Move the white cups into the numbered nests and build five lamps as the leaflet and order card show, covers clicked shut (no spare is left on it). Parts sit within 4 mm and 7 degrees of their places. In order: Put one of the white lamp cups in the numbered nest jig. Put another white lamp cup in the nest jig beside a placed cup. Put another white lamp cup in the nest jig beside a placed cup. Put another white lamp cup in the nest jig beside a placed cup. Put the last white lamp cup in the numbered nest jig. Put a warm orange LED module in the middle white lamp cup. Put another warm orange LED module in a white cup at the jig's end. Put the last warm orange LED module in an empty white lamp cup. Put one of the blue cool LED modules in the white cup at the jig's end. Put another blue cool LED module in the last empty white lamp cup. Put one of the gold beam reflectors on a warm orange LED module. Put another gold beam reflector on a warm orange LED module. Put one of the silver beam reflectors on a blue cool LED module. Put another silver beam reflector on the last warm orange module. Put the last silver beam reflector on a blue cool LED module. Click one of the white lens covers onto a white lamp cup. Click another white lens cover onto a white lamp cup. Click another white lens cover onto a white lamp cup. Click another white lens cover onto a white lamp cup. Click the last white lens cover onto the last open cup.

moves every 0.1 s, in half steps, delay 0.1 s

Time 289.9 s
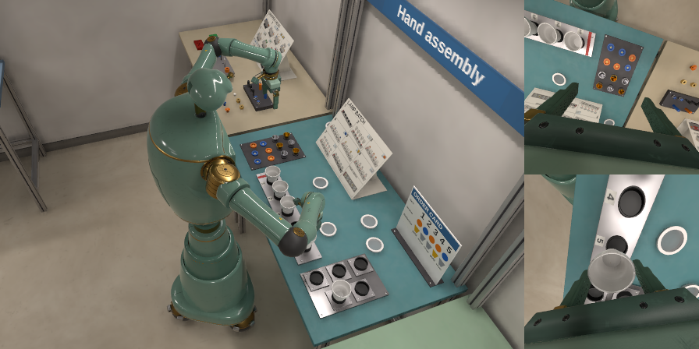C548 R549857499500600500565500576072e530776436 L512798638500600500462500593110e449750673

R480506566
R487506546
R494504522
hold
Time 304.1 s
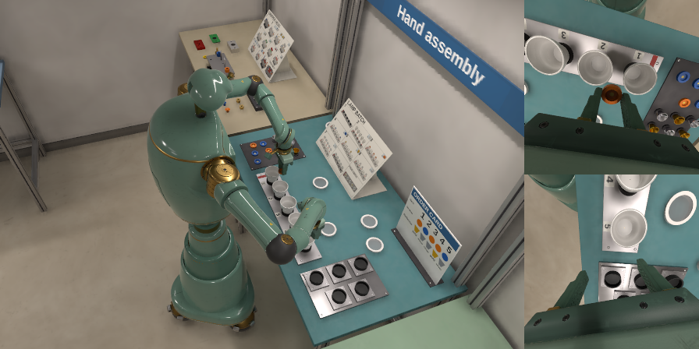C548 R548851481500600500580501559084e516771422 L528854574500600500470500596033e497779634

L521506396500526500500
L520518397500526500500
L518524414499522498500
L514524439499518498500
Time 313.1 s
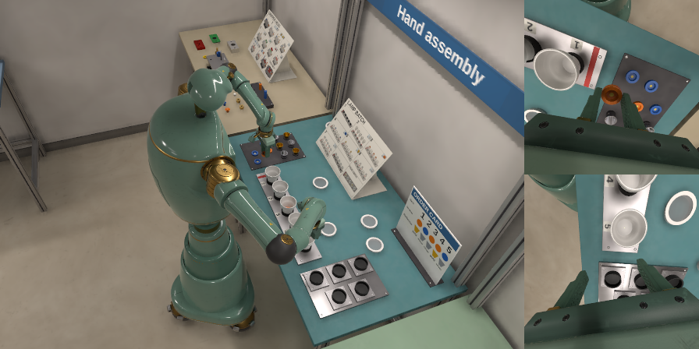C548 R548851481500600500580501559084e516771422 L509861611500600500461500592034e470780664

L532498411500526500500
L525504431499522498500
L516508452499514498500
L508506477500506500500
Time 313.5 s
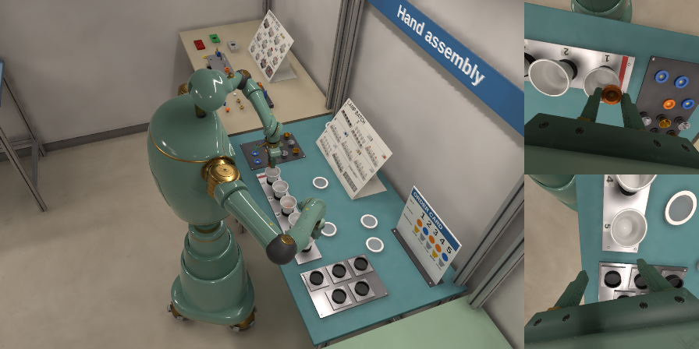C548 R549851481499600500580501559084e516771422 L516860594500600500477500597034e482782653

hold
hold
L498500501
hold
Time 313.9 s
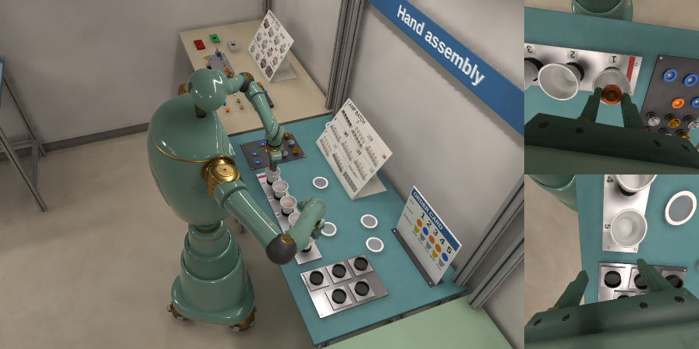C548 R548851481499600500580501559084e516771422 L516861592500600500479500598034e483783652

hold
L498502501
hold
hold
hold
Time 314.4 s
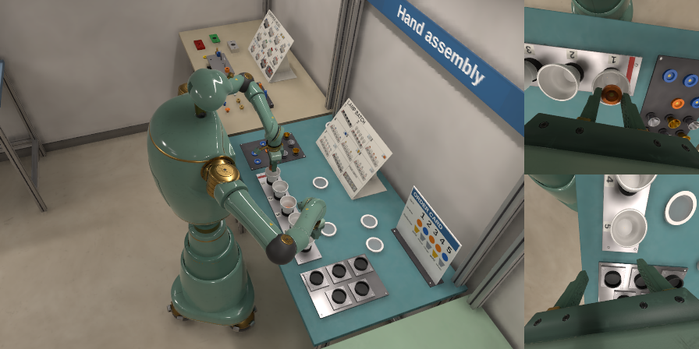C548 R548851481499600500580501559084e516771422 L516862592500600500479500598034e483783652

L499512498
L501526497
L501532497
L499532498
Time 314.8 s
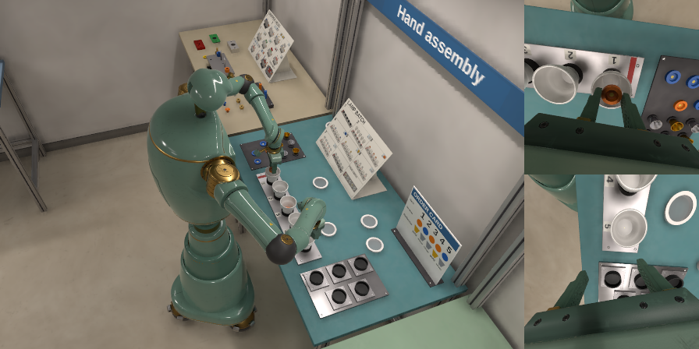C548 R548851481499600500580501559084e516771422 L516866592499600500479500598034e483786651

L500528500499500498500
L498524501
L500514500
hold
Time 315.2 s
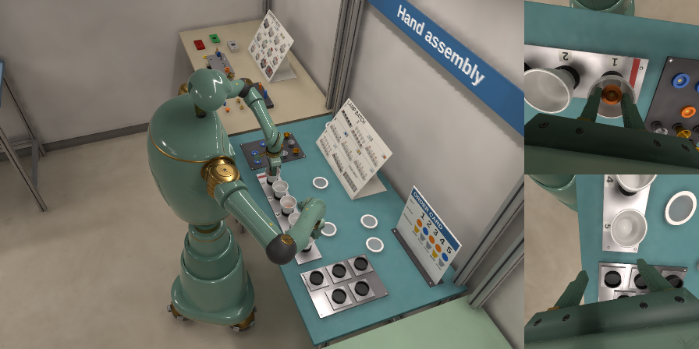C548 R548851481500600500580501559084e516771422 L516871592500600500479500598034e482789651

hold
hold
L498500501
L498500501500500500514
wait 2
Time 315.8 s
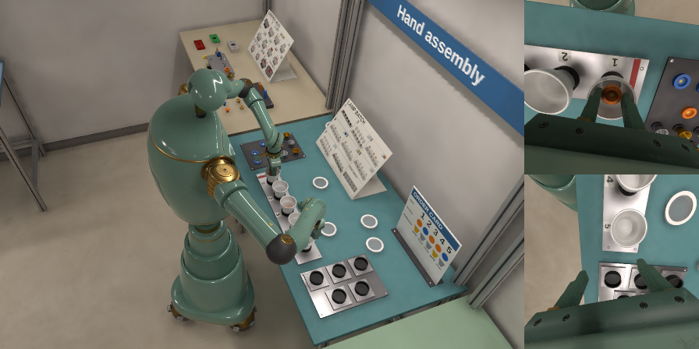C548 R548851481499600500580501559084e516771422 L516872592500600500479500598040e482789651

L500498500500500500494
hold
hold
hold
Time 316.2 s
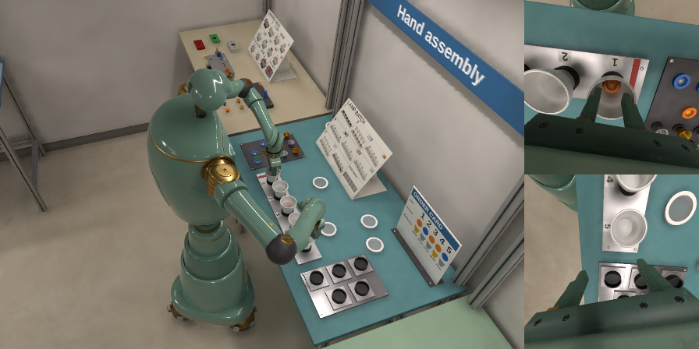C548 R548851481499600500580501559084e516771422 L516871592500600500479500598035e482789651

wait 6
L499482498500500500497
L498466501
L492454518500502500500
L483448539
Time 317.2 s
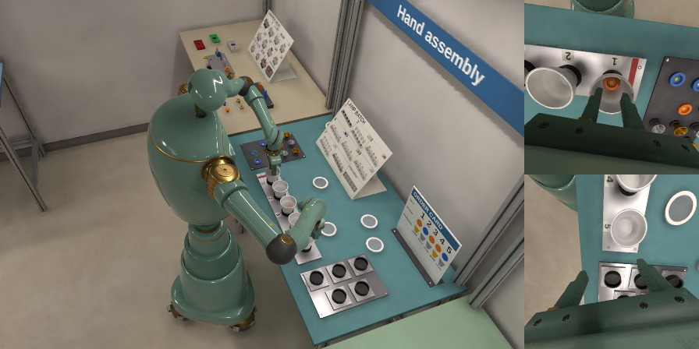C548 R548851481499600500580501559084e516771422 L516865593500600500479500598032e482785653

L474456559500504500500
L467470572501504502515
L466482577501504502500
L466490574
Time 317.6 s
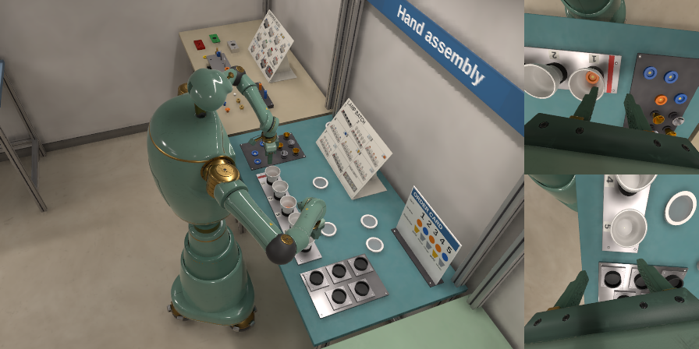C548 R548851481499600500580501559084e516771422 L509858608500600500482500598047e470779664

L474496556500502500500
L484498537
L492500518
L497500506
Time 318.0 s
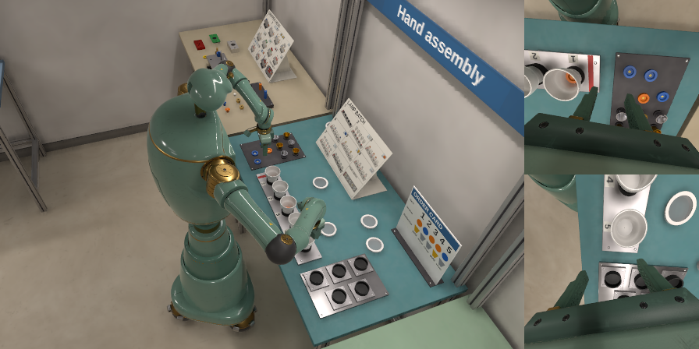C548 R548851481499600500580501559084e516771422 L506857617500600499483501599047e461778669

hold
hold
hold
B501494497
B502483490
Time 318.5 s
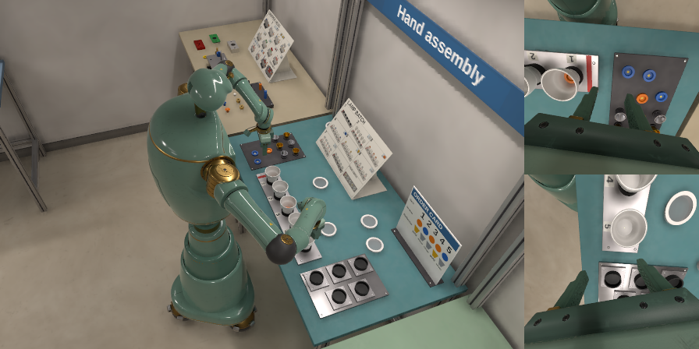C548 R548851481500600499581501559084e516771421 L506858616500600499483501599047e462778668

B502472483
B503463478
B504456474
B504452471
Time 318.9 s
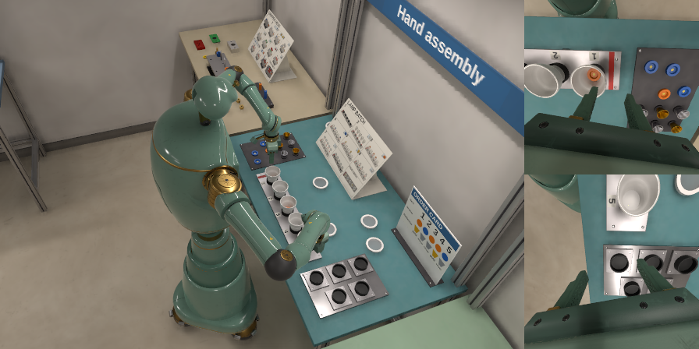C548 R551851459500600500584501554084e515771402 L517857597500600500490500599047e476778652

B504452471
B504455473
B503460476
B502469482
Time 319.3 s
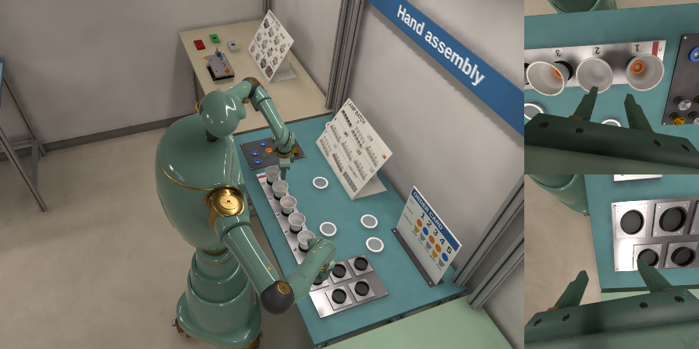C548 R552851432499600500588501547084e511771379 L529857573500600500498500600047e493778631

B502480489
hold
hold
hold
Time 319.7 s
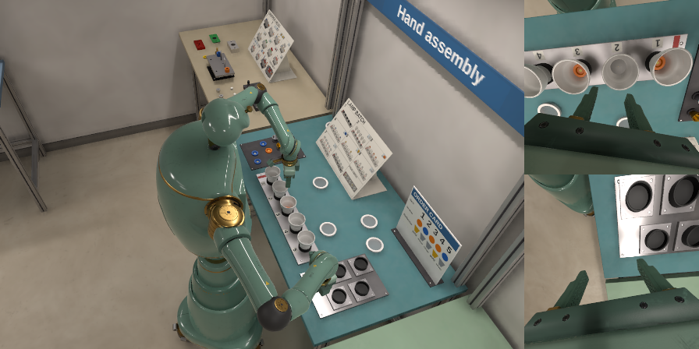C548 R552851426499600500589501545084e510771373 L532857567500600500500500600047e497778626

hold
hold
hold
hold
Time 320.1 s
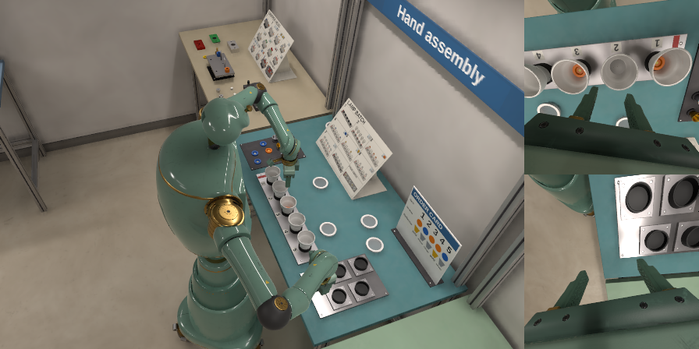C548 R552851426499600500589501545084e510771373 L532857566500600500500500600047e497778626

hold
hold
hold
L495498519
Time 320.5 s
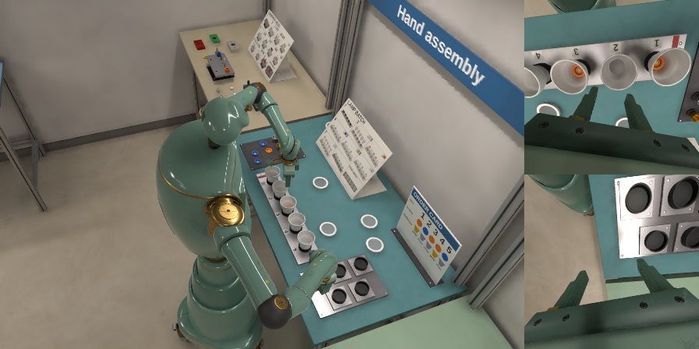C548 R552851426499600500589501545084e510771373 L532857567500600500500500600047e497778626

L488496544500502500500
L482496570500504500500
L479498588500506500500
L476504596500506500500
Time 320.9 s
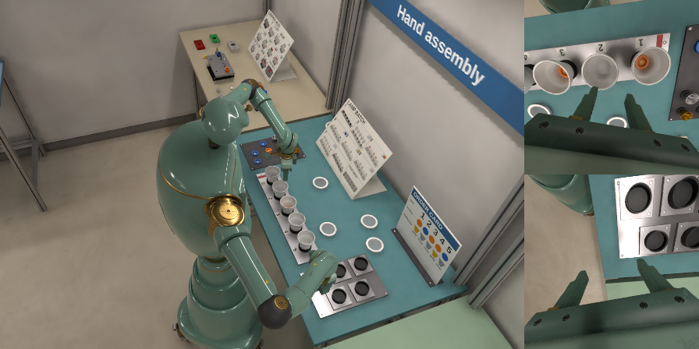C548 R552851426499600500589501545084e510771373 L529857581500600499503501600047e485776633

L476506599503506501500
L476510599503506501500
L477512601500506500500
L477514601500504500500
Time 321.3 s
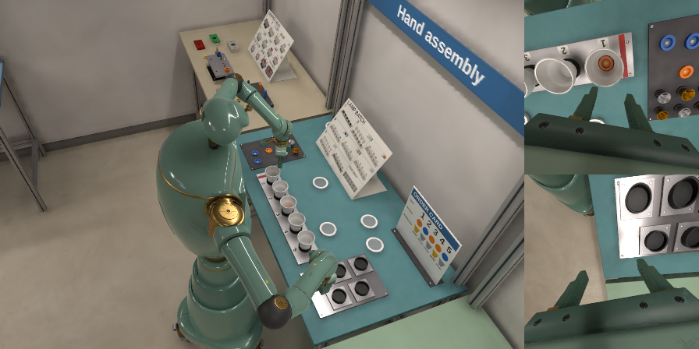C548 R552851426499600500589501545084e510771373 L524859602500600500507500600047e468773638

L474516600500506500500
L476520596500506500500
L476524596502506499500
L478528595502506499500
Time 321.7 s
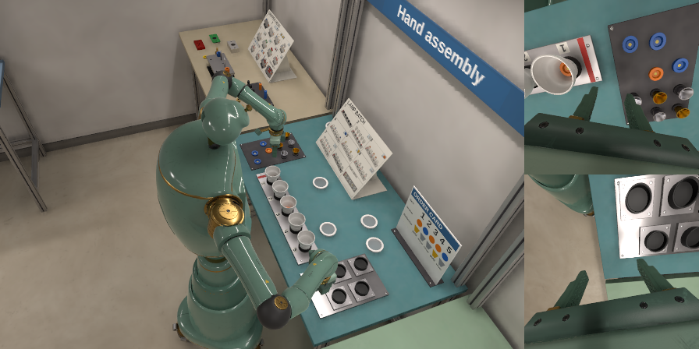C548 R552851426499600500589501545084e510771373 L518864624500600499512501599047e457772639

L479534592500506500500
L481546584501504502500
L483554572503504501500
L488550548502504499500
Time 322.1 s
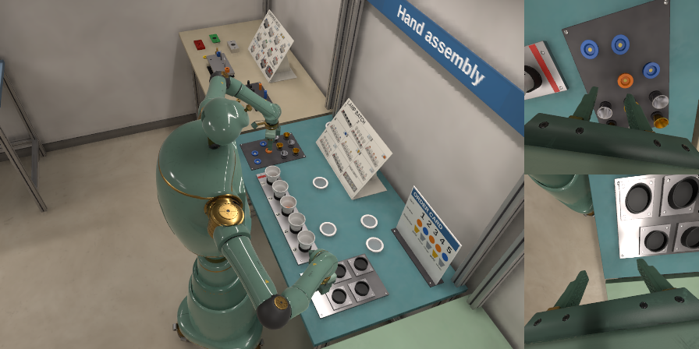C548 R552851426499600500589501545084e510771373 L514874643499600500515501599047e457774639

L492538527502504499500
L497520511
hold
hold
